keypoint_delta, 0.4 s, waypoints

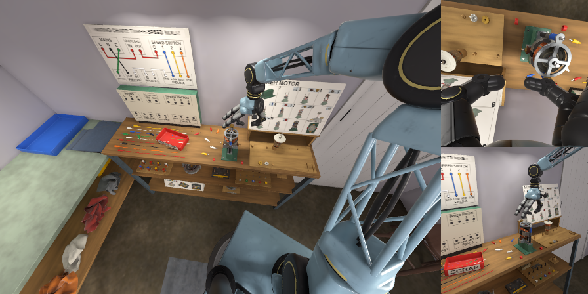R 143 572 559, 0 100 -1, -100 0 6, 31, tips 0 -28 158, 30 124 157, 0 26 160, -30 124 157. Camera 805, 0 81 58, 100 0 0

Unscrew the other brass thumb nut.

R460500518495500473503500525t500500500i500500500m500501500r500500500
